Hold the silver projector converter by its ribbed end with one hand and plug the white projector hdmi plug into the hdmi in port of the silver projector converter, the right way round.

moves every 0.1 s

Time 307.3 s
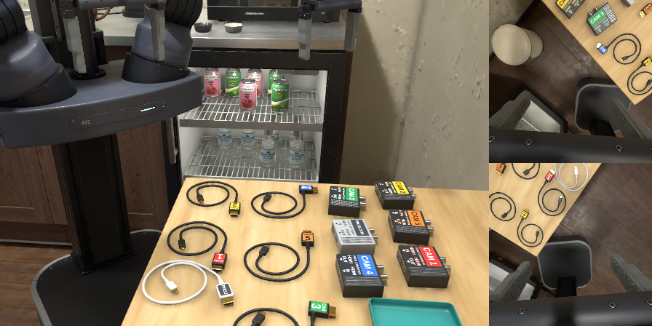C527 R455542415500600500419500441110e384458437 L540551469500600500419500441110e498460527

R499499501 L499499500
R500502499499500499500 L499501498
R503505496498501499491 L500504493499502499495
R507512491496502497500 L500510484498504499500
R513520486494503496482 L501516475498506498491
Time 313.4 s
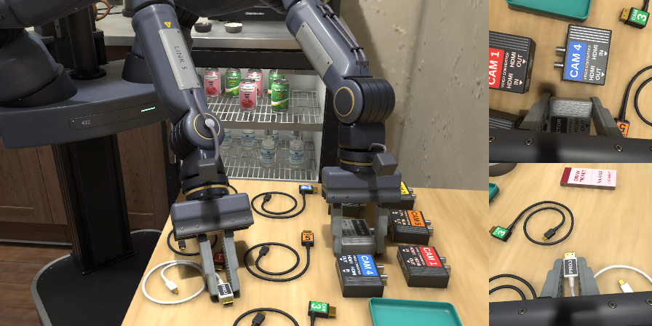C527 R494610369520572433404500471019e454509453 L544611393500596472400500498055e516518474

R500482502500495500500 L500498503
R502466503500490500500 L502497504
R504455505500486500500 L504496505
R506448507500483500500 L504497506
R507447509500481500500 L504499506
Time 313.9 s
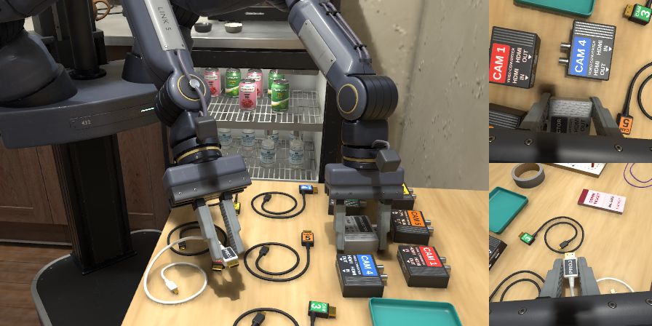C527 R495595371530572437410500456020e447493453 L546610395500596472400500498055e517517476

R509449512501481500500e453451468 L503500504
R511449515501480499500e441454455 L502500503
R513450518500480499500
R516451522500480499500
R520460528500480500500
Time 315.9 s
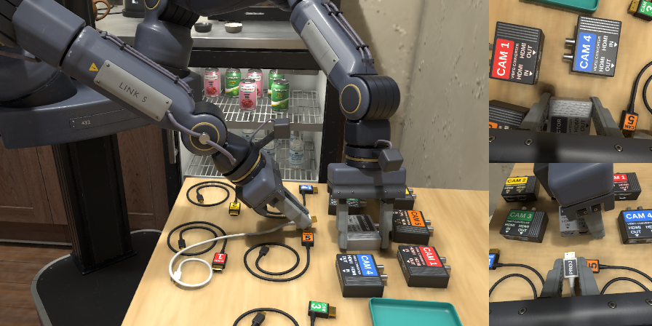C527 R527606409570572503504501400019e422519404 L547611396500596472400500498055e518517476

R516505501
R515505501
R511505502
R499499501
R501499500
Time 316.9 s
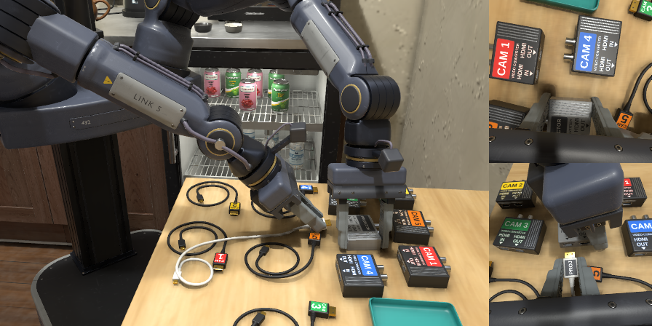C527 R532607409570572503503500400019e424524405 L547611396500596472400500498055e518517476

R500494504 L499497503
R501494507 L500497505
R502496510 L499498507
R503500512 L500499508
R504503513 L500499507
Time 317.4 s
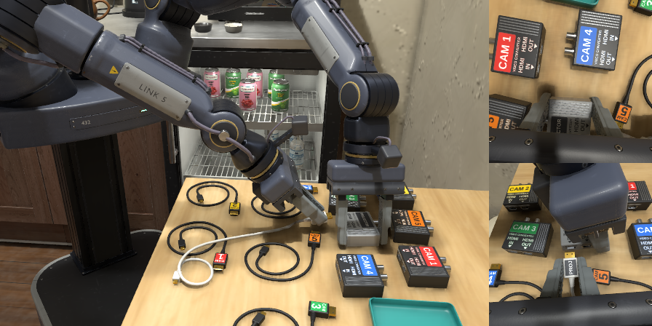C527 R533606412570572503503500400019e427521407 L547610399500596472400500498055e519515478

R502505509 L500499504
R501505505 L499500503
R499505501
R499503501500500500510
R499501501500500500507
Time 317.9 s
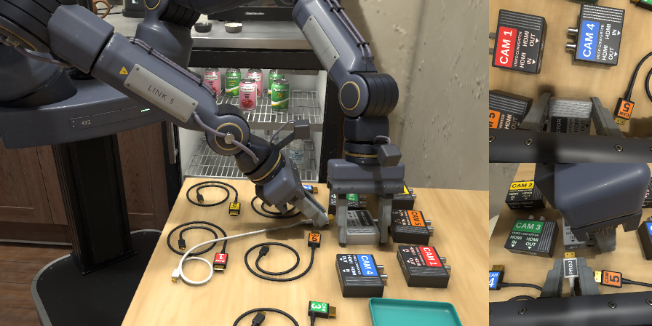C527 R534609414569572503503500400019e429521409 L548611400500596472400500498055e520514479

hold
hold
hold
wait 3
R497501500
R496503500499500500474
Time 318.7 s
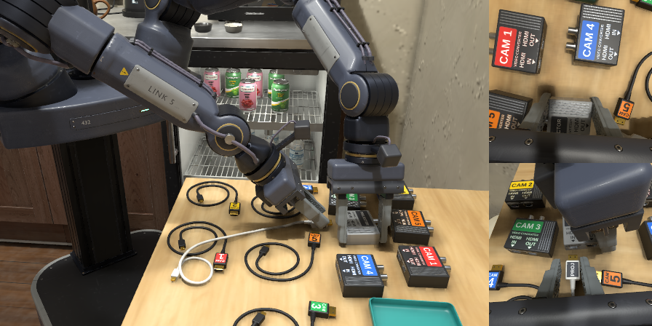C527 R534609414569572503503501400026e429521409 L548611400500596472400500498055e520514479

hold
hold
R499499500
hold
hold
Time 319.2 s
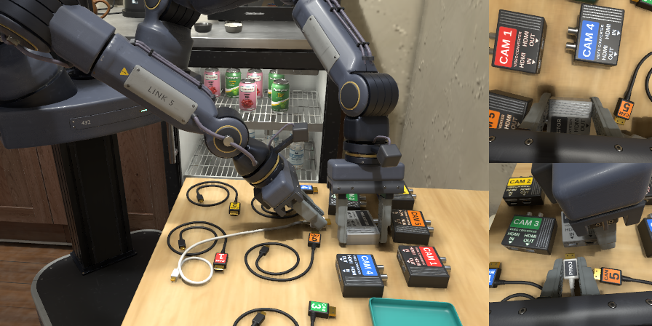C527 R534610414569572502503500400019e429521409 L548611400500596472400500498055e520514479

hold
R500497500
R502495498
R502495497
R502497498501500500500
R501498499
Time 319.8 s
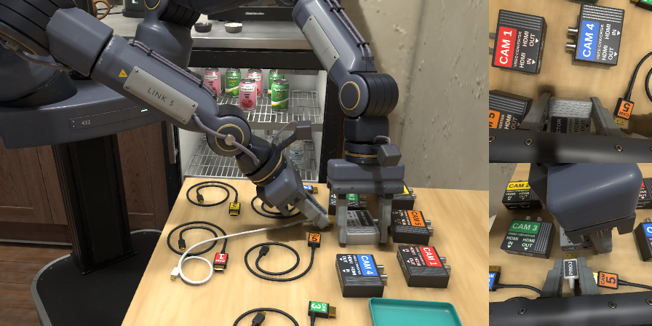C527 R535608413569572502503500400019e428523408 L548611400500596472400500498055e520514479

hold
hold
hold
hold
hold
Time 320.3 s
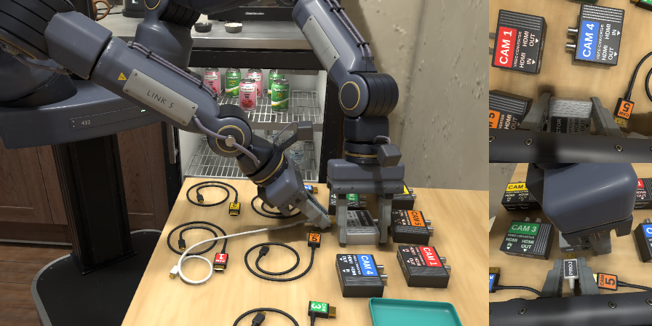C527 R535608413569572503503501400019e428523408 L548611400500596472400500498055e520514479

R499498502
hold
hold
hold
hold
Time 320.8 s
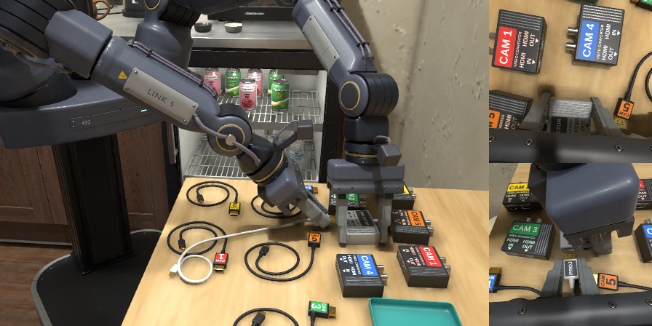C527 R535608413569572503503501400019e428523408 L548611400500596472400500498055e520514479

R501500500499500500500
R503501500
R503500500499500499500
R503499500499500499500
R503499500 L497499501
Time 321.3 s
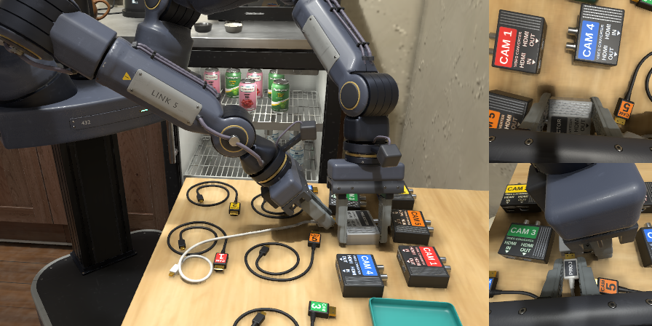C527 R537609413570572502504499400019e430524409 L548611400500596472400500498055e520514479

R504499501 L496499501500499501500
R505499501500500499500 L495499501
R506499501 L493499500500498502500
R507499501 L491499500
R508499501 L490500500
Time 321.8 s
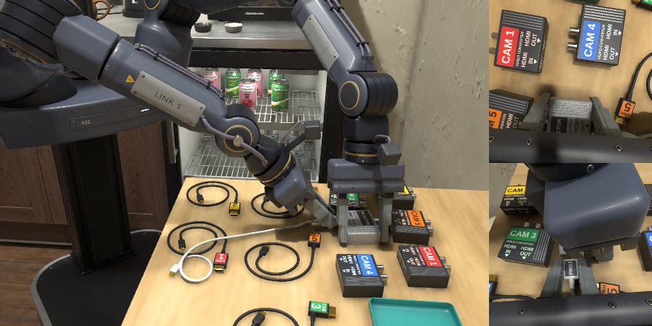C527 R538608413569572502504499400019e430525409 L548610400501596471400500497055e520514479

R509499501500500498500 L489500500501498503500
R508499500 L490500500
L489500500500497503500
hold
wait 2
R504500500 L490500500501499503500
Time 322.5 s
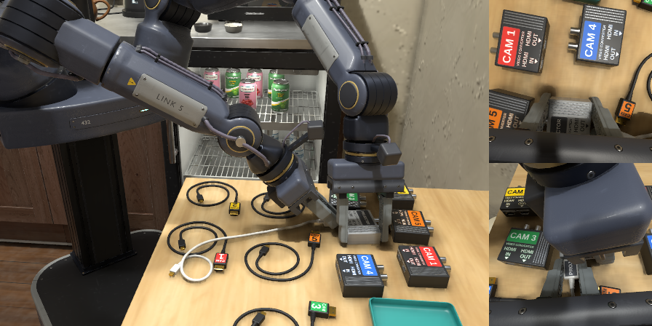C527 R539608413569572502504499400019e430527409 L548610400502596471400501497054e520514479

R502500500 L492500500
R500499500500501499500 L494500500501500502500
R498499500 L497499500500500501500
R497499500499500500500 L498499500500501500500
R497499501 L500499501
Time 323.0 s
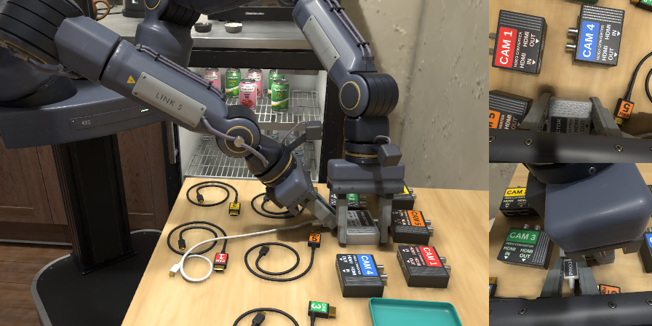C527 R539609413570571502503499400019e431525410 L548611400500596472400500498054e520514479

R497499501500500501500
hold
hold
L500499501
R499500500500500500510 L499499501500500499513
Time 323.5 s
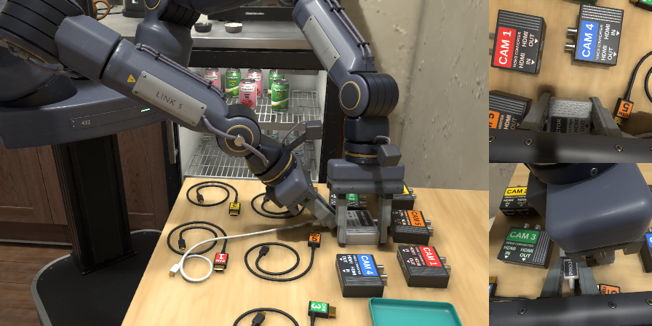C527 R539608413569572502504499400019e431525410 L548611400500596472400499498054e520514479

hold
L499499500500500500500
hold
R499499501
hold
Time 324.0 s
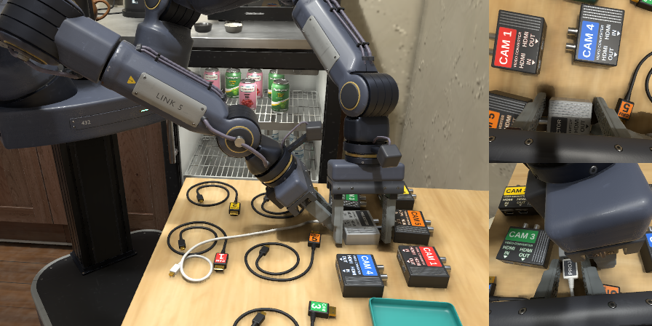C527 R539609413569572502503499400029e431526410 L548611400500596472400500498067e519515479

R499498501 L499498501
R498495501 L499496501
R496490501500500500504 L499491502
R492481501 L498483503500500500503
R488473501500500500515 L499474504500500500510
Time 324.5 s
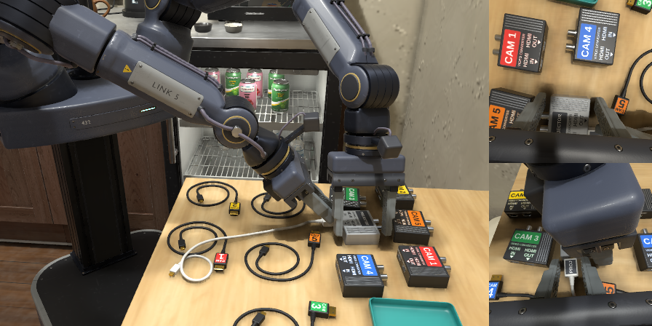C527 R537604413569572502503499400029e429522409 L548606400500596472400500498067e519512480

R482465500 L499466505
R476461500500500500522e477467492 L499460507500500500519
R473460500 L498458509
R475464501500500500504 L499462509500500500513
R481473501 L499472507
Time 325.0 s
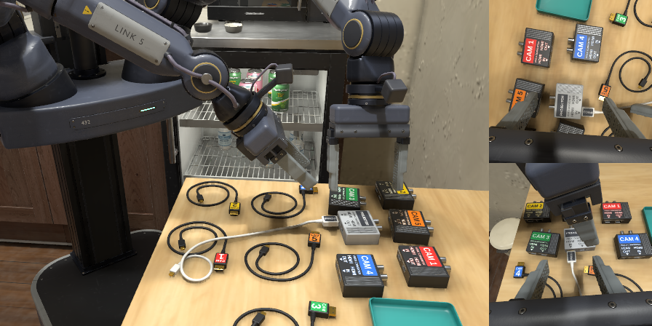C527 R526585413570572501503499400060e419503407 L548587404500596472400500498090e518499485

R488483500 L499483505
R494492500 L499491503
hold
hold
hold
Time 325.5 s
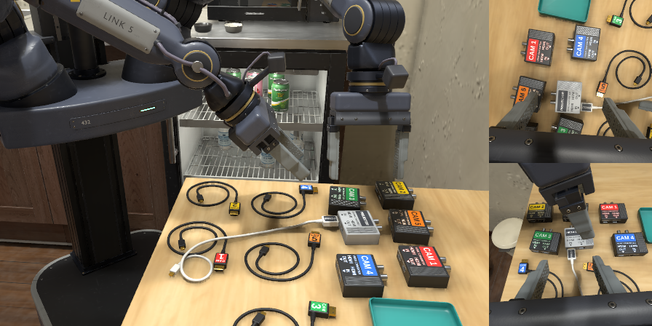C527 R524582413569572502503499400060e415500407 L547584405500596472400499498090e518496487

hold
hold
hold
hold
hold
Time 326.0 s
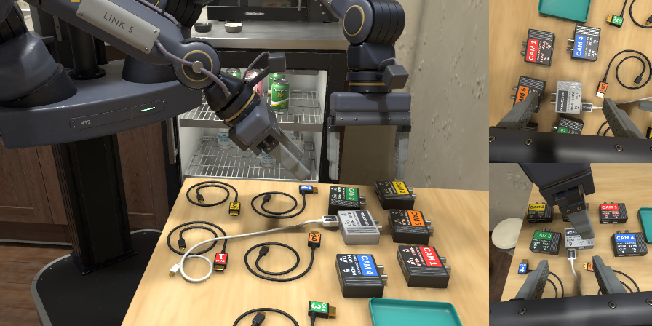C527 R524582413569572502503499400060e415500407 L547584405500596472400499498090e518496487

done
